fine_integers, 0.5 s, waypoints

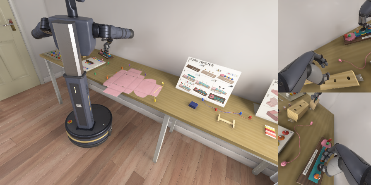R 573 -113 69, -6 -7 -100, 71 70 -9, 12, tips 14 31 124, 23 57 123, 6 60 123, -10 40 66, -21 39 59. L 555 199 136, 1 -1 -100, -97 26 -1, 22, tips 15 -28 124, 24 -65 125, 7 -65 125, -10 -40 66, -22 -39 60. Base. Camera -1142 -526 723, 81 -2 -59, 3 -100 8
57309,-11290,6858,-11959,-28719,1367,1237,1446,3105,12386,2277,5725,12288,630,5958,12317,-970,4008,6645,-2118,3926,5931,55549,19948,13618,-19095,24905,-170,2242,1472,-2779,12399,2390,-6518,12539,670,-6526,12530,-997,-4013,6612,-2165,-3914,5956,0,0,0

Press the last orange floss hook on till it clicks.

57747,-11330,6553,-11931,-28659,1455,3327,1539,2998,12379,2622,7652,12754,658,7481,12873,-974,4014,6678,-2096,3925,5929,56019,19875,13355,-19121,24938,-99,2244,1459,-2782,12400,2388,-6523,12538,669,-6532,12528,-1002,-4048,6547,-2144,-3916,5960,5,0,1
